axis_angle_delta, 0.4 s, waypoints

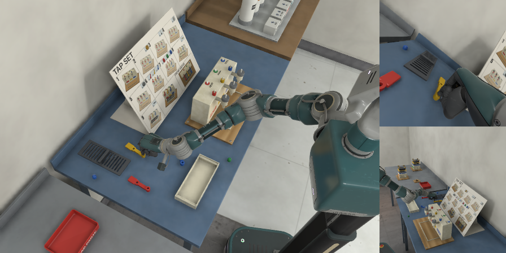R 668 -225 827, 33 -12 -94, 88 -33 35, 0, tips 21 44 80, 18 45 124, 6 44 75, -10 40 66, -22 39 60. Base. Camera 469 510 2042, 1 -60 -80, -99 -11 7

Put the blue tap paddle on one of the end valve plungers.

position: -0.3 0.2 0.5; rotation: -0.03 1.00 0.07 0.3; thumb: 0.0 0.0 0.0; index: 0.0 -0.1 0.0; middle: 0.0 0.0 0.0; ring: 0.0 0.0 0.0; little: 0.0 0.1 0.0
base: 0.0 0.0 0.0
